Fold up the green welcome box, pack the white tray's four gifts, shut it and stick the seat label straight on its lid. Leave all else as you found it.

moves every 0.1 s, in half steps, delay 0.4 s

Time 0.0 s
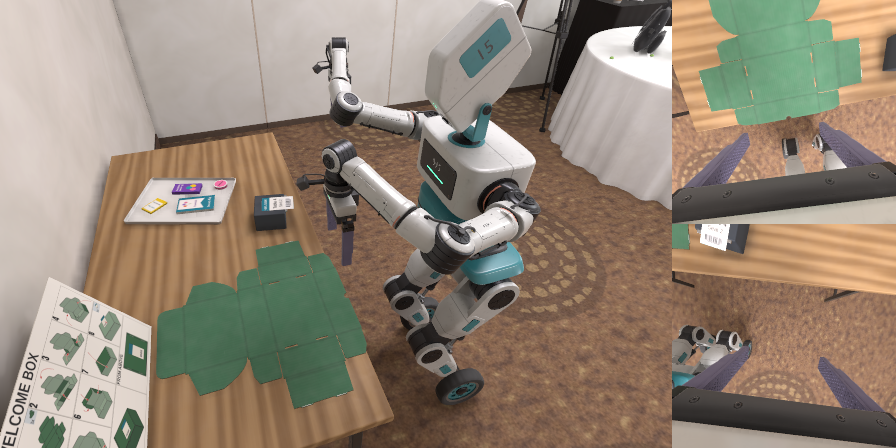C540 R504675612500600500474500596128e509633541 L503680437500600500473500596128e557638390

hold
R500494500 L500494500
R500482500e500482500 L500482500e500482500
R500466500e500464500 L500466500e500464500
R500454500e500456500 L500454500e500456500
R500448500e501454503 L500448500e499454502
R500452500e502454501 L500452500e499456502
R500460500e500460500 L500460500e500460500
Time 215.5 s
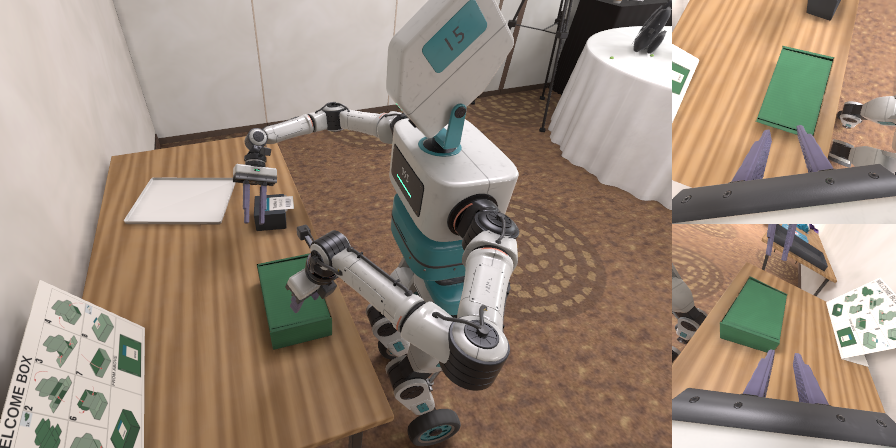C540 R439697480499563423410466473035e503654574 L482693398473593526573502569046e554633328

R534490545497500534500 L501498489497496501500
R533490547497500534500
R532490544496500531500
R528490538498500528500
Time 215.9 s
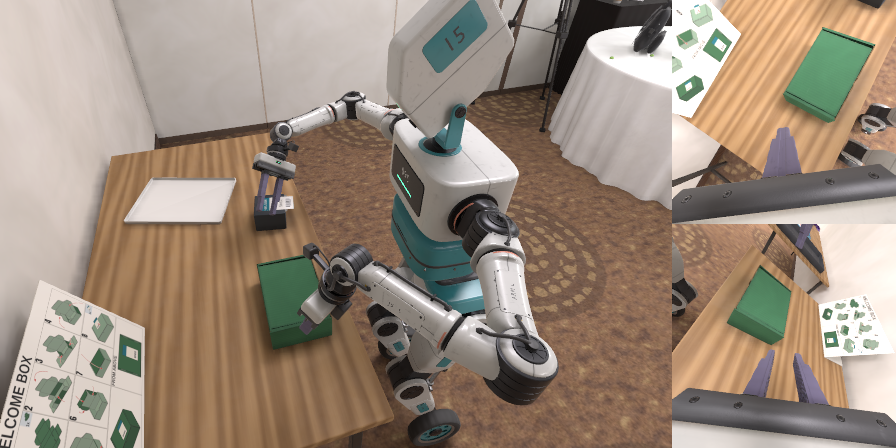C540 R447695491483560422422443474035e520649586 L484690378464592514556510582000e568634324

R522492528499500521500
R511496514
R503500504500498504500
hold
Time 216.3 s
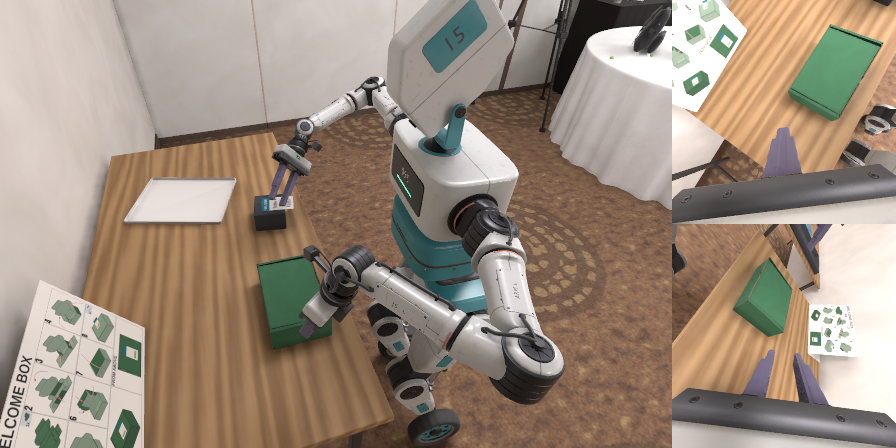C540 R455692501468551420439424476035e538638593 L484690376463592512554511583000e569633324

R500500500500500500500
B500500499
B497500490
B492500474
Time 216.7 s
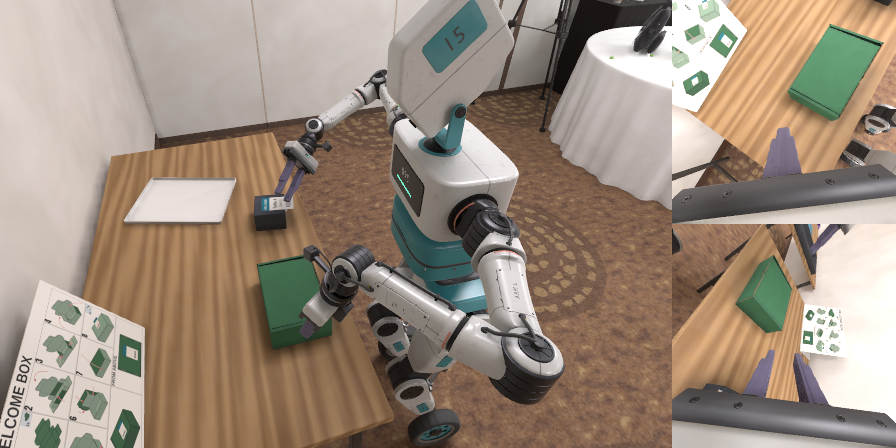C540 R458691505463547420448418476035e544634594 L484690376463592512554511583000e569633324

R503500504 L499498502 B487500457
B483501445
R501500503 B481501439
B482501440
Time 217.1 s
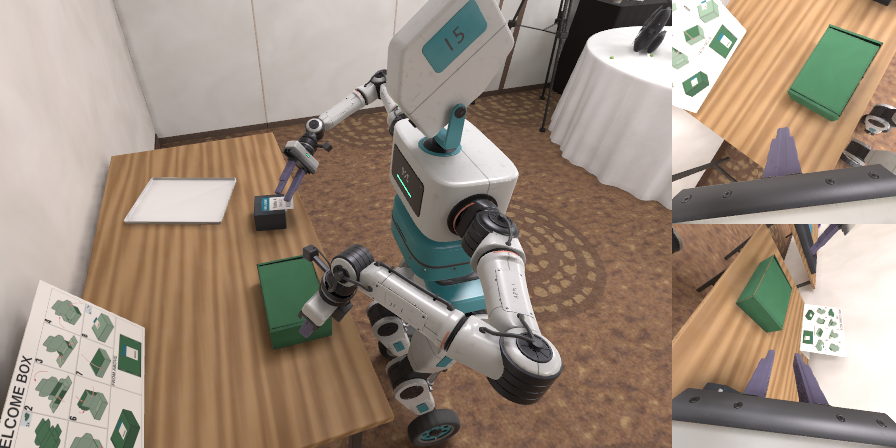C540 R458691506462547421447418477035e546634595 L483690377463592512555511583000e568633324

L500500500 B485501448
B488501461
B493500477
R499500497 L501500498
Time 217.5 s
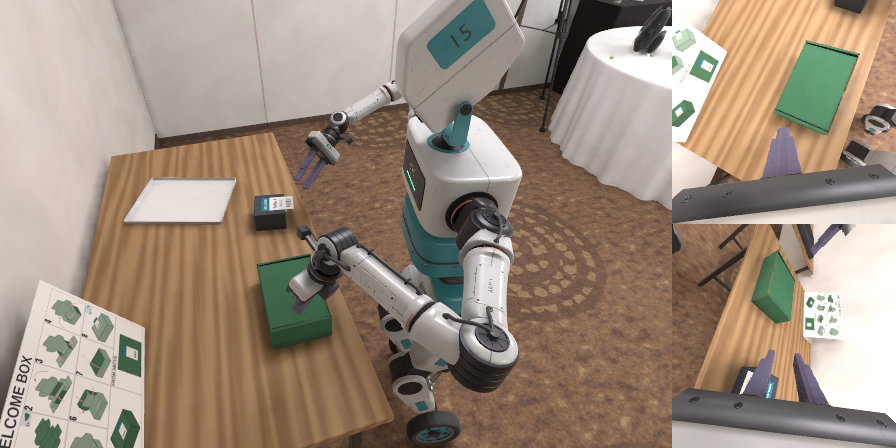C540 R474691526450547428444418485035e574634600 L478690395466592518568511573000e553633329

R496500498 L499502497
L499502497
hold
hold
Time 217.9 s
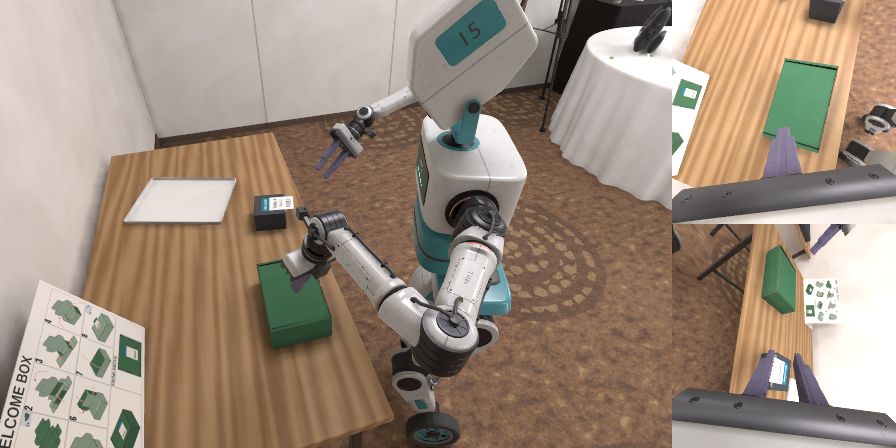C540 R489691540441547435443418493035e597634600 L476690409468592522576511564000e542633334

hold
hold
R482512514
R463530527
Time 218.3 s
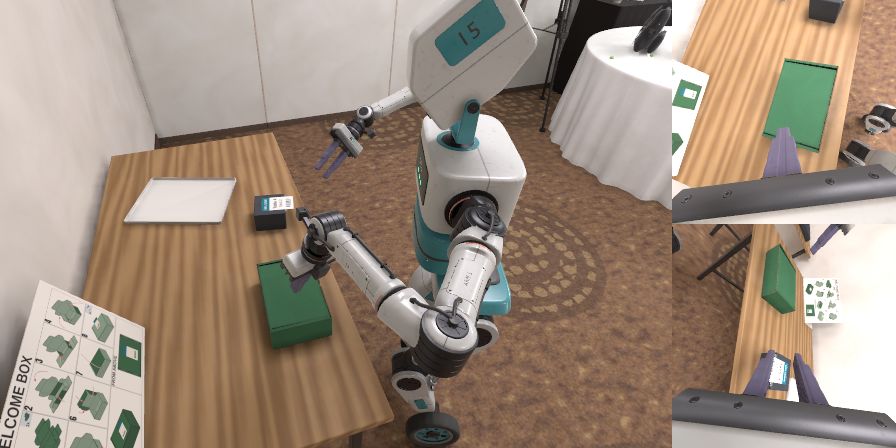C540 R488691539441547435443418492035e596634600 L476690409468592522576511564000e542633334

R451550528500500504500
R447562523498502508500
R461550512498502508500
R479530503501502507500
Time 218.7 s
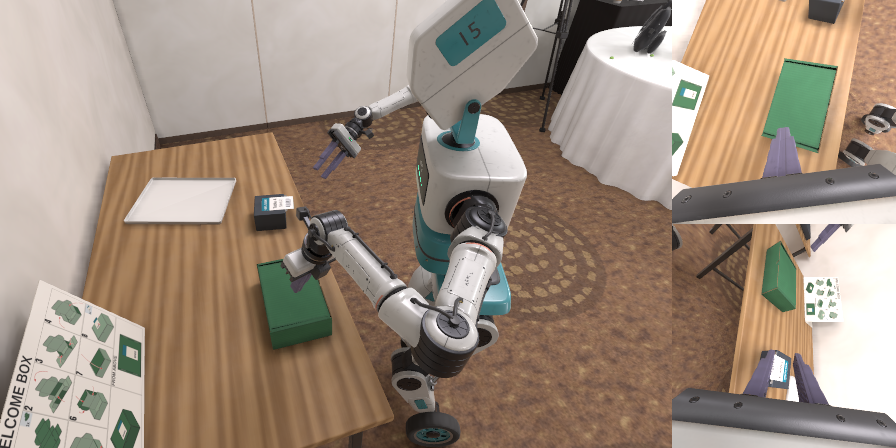C540 R485693542441547435443418492035e595635601 L476690409468592522576511564000e542633334

R488522501501502507500
R490522497500500504500e492524498 Le498500499
R489518499498500504500e495528496
R496510500e501516498
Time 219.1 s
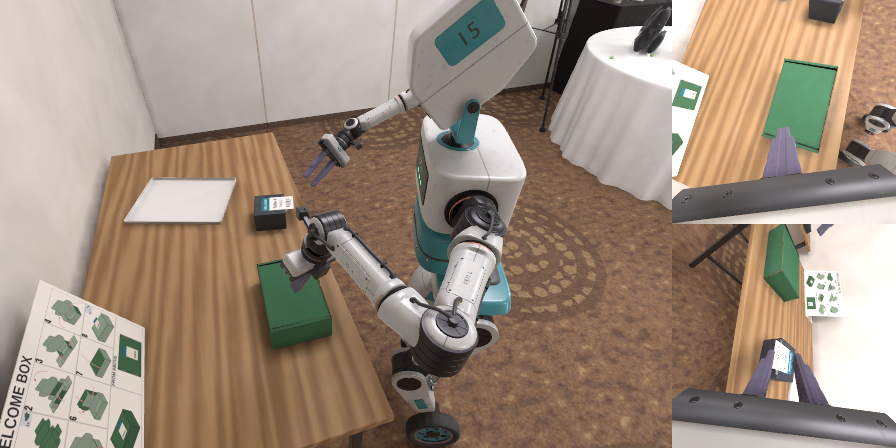C540 R476704546438543434447415494035e585643601 L476690409468592522576511564000e542633334

hold
hold
hold
hold
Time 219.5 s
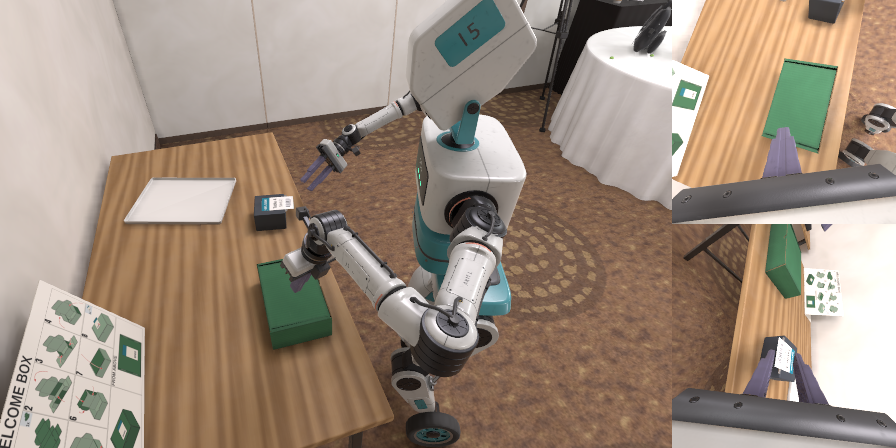C540 R474708545437541434450414494035e583648601 L476690409468592522576511564000e542633334

hold
Re507508499
hold
Re505514498
Re508520497
Re508518497
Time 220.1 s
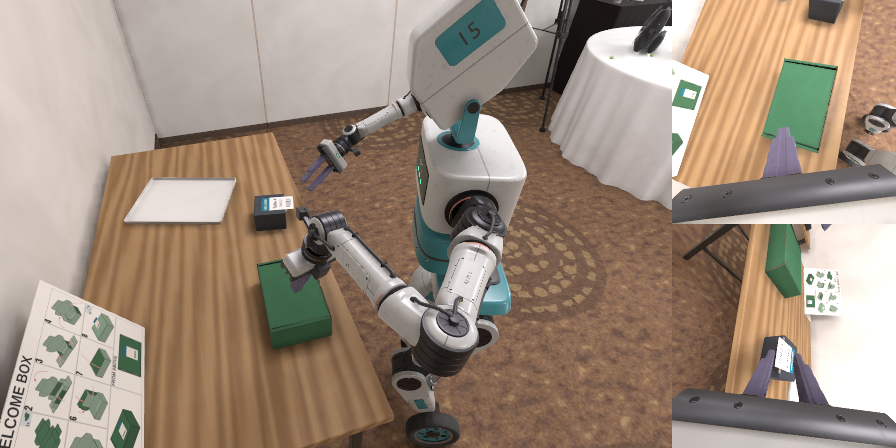C540 R474708545437541434450413494035e583648601 L476690409468592522576511564000e542633334

Re508518497
Re511522496
Re512528494
Re512532493
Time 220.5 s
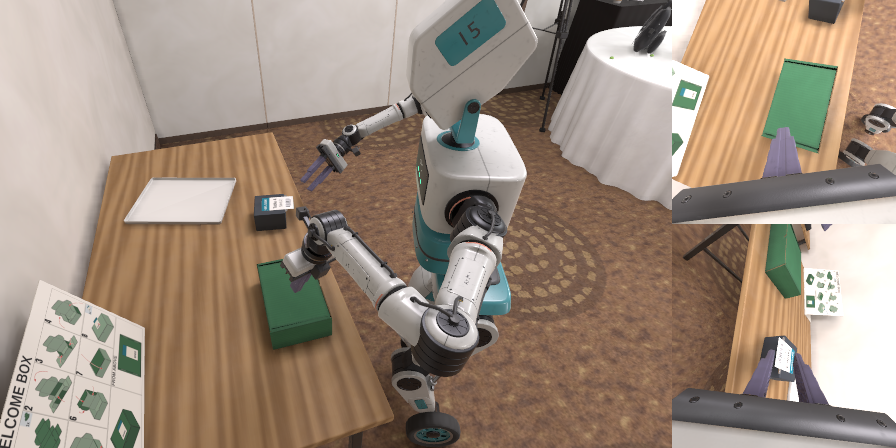C540 R474708545437541434450414494035e585652600 L476690409468592522576511564000e542633334

Re513536491
Re512540488
Re511544486
Re513548482
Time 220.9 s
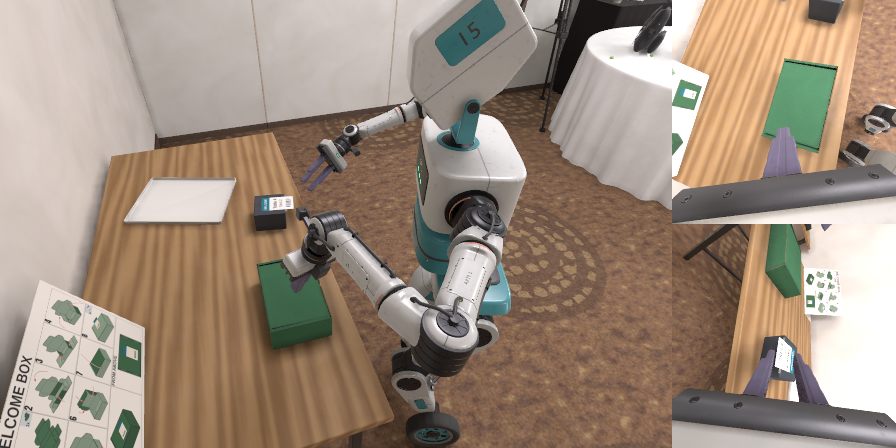C540 R474708545437541434450414494035e587657600 L476690409468592522576511564000e542633334

Re510552478
Re509554476
Re507554472
Re502556468
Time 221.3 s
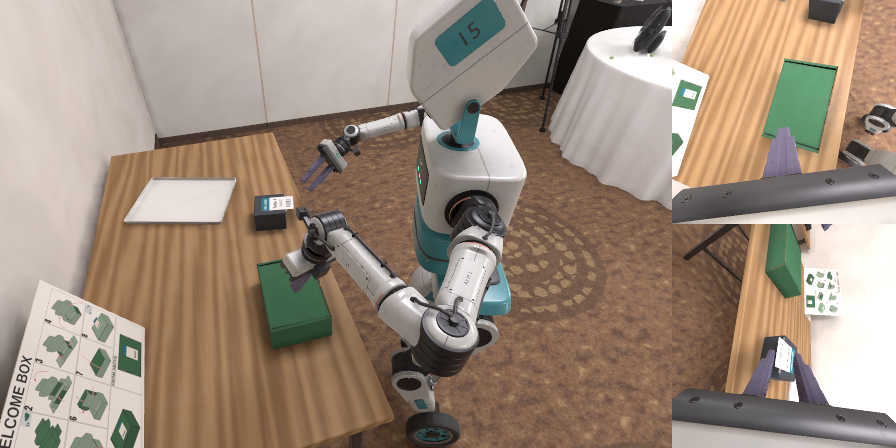C540 R474708545437541434450414494035e590666597 L476690409468592522576511564000e542633334

Re499558464
Re497560461
R490512493501500507500e491564449
R476528484499500515500e488562446
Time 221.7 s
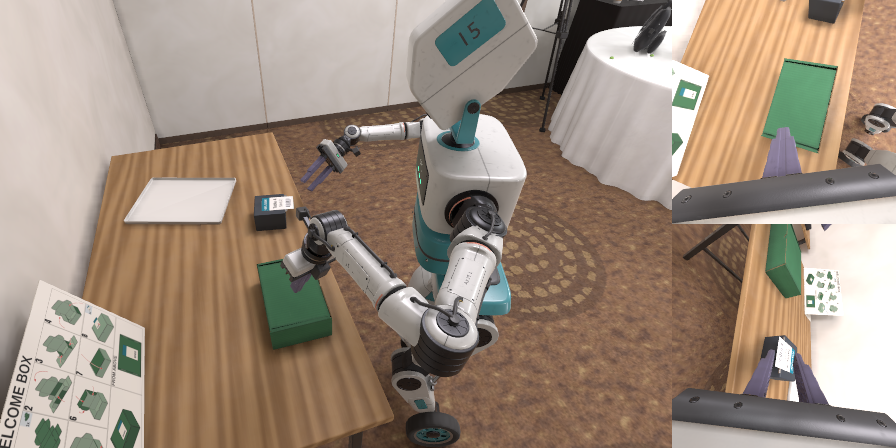C540 R474708545437541434450414494035e591677591 L476690409468592522576511564000e542633334

R471540477497500521500
R469542476498500523500
R470532479498502517500
R471516482
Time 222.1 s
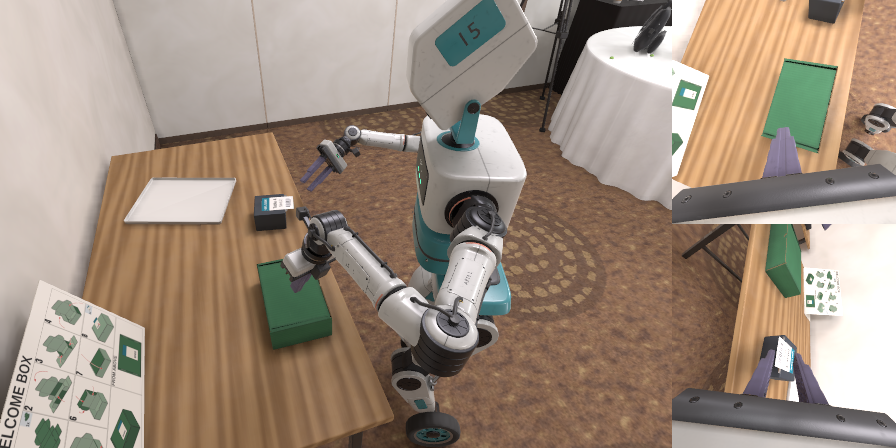C540 R473709545436540434452412494035e590691582 L476690409468592522576511564000e542633334

R473506483
R473504483
R481504489
R491502496
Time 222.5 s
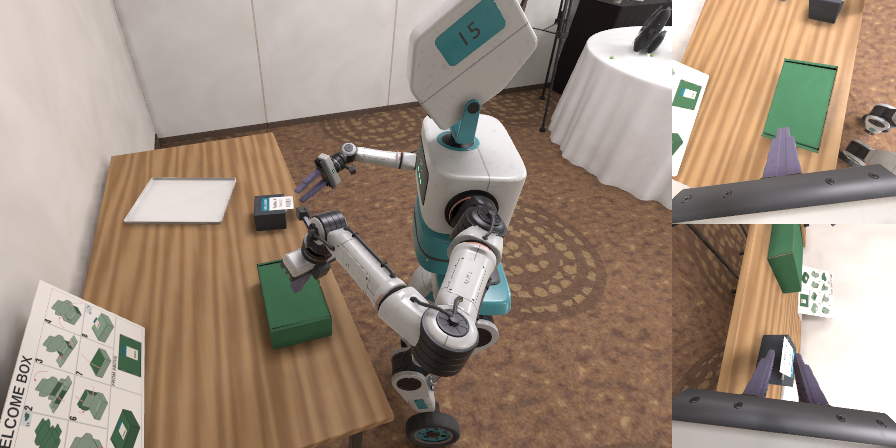C540 R466718540431528434466406496035e587701571 L476690409468592522576511564000e542633334

hold
R500500500500500500465
hold
hold
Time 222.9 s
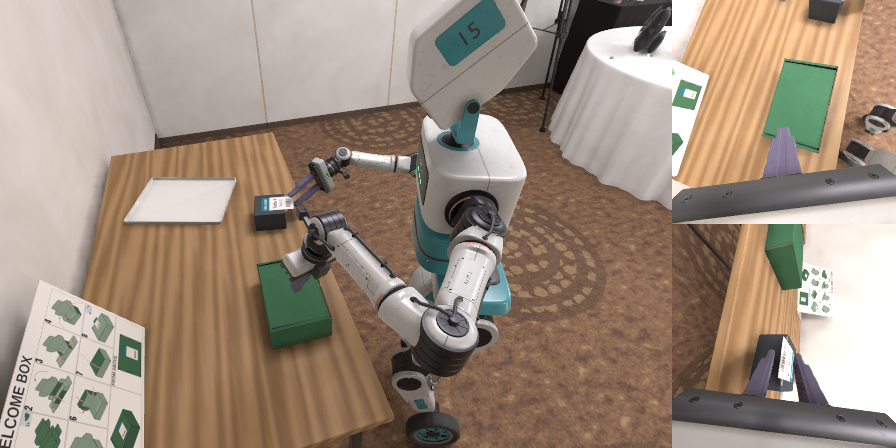C540 R461719537431528434466406496035e582703570 L476690409468592522576511564000e542633334

hold
hold
hold
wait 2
R504506502 L495500506
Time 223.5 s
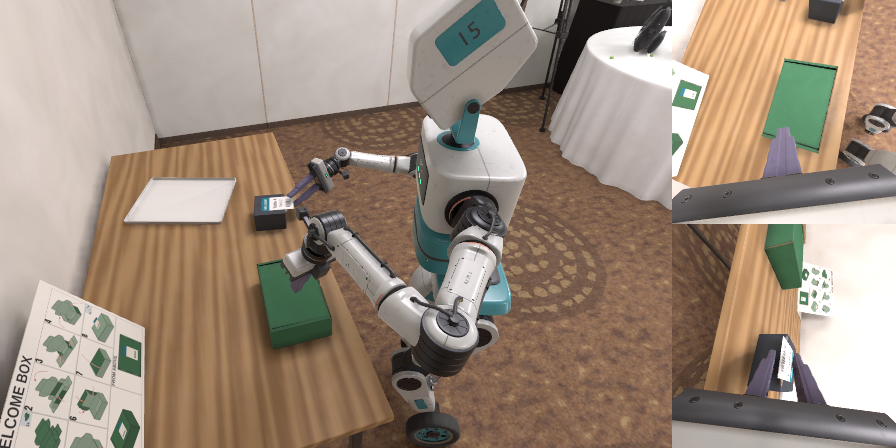C540 R460719536430528434466406496021e582703569 L476690409468592522576511564000e542633334

R504484500 L466500535
R505456498 L441500558
R507428490 L459500544
R507418472501498498500
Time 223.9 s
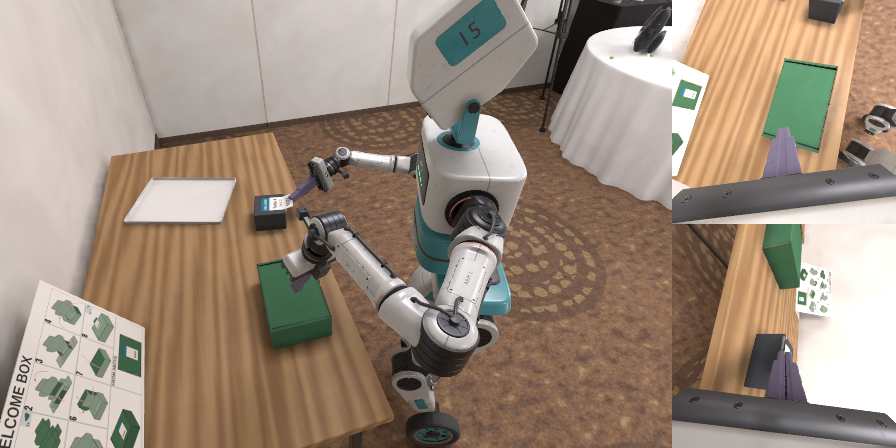C540 R460717536430527434468405496000e581703569 L476690409468592522576511564000e542633334

R512438437500496500500 L500500500500500500500
R516468410500496500500
R516488401500496500500
R517496400499494502500
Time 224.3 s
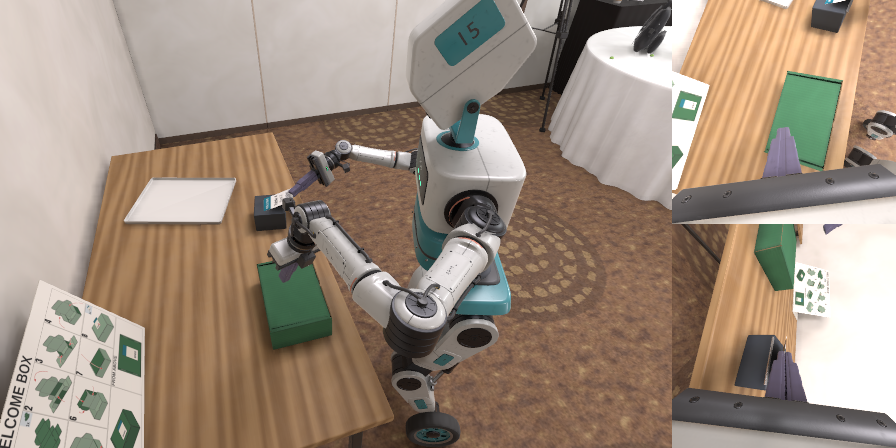C540 R461709536430528434466406496000e582700573 L467690418469592522576511564000e531631341

R516498397497494501500
R516498397498494499500
R518498398500494500500
R518498398
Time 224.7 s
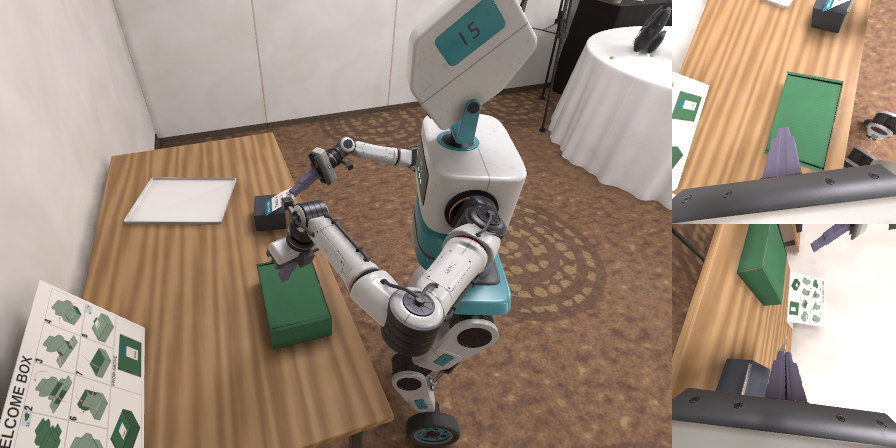C540 R464700518432529432466406494000e582699574 L467690418469592522576511564000e531631341

R518498398500496500500
R518498398500494500500e479532437
R518498398500494500500e481532429
R518498398500496500500e482528427
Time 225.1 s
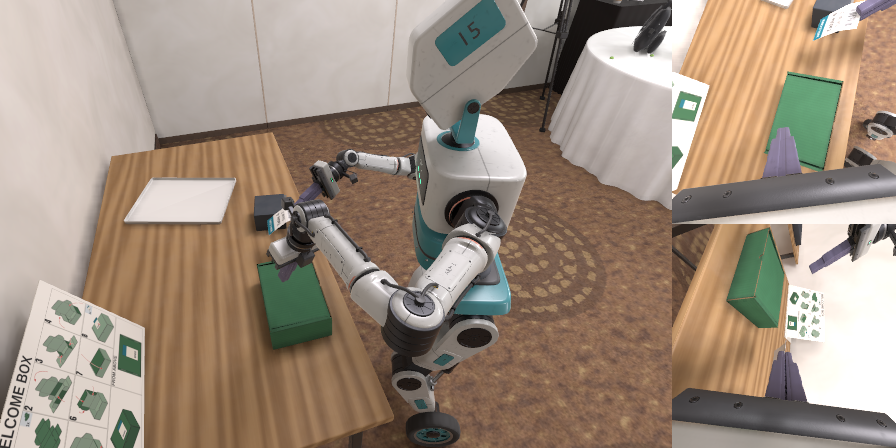C540 R468699495435529429466406493000e578704567 L467690418469592522576511564000e531631341

R517498400500496500500e485524426
R517498400500494500500e485518424
R518498398500494500500e488514423
R517498400500496500500e490512424
